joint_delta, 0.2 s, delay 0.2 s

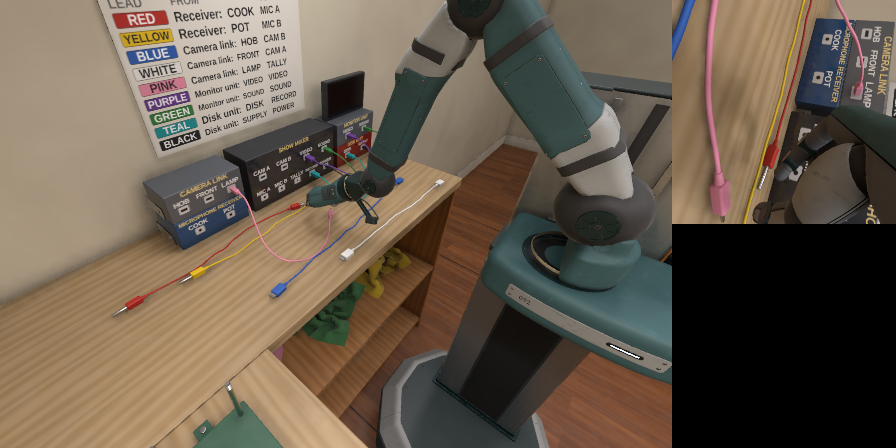R joints 85 37 126 -43 -63, 83 -557 46, -49 -59 -64, 77 -64 0, 15, tips 16 26 125, 15 67 126, 7 44 74. Torso joints 650. Base. Camera 600 -39 540, -59 -52 -62, -66 75 0

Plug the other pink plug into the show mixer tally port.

R506487501541544499t500501500i500500500m500500500 B500500500
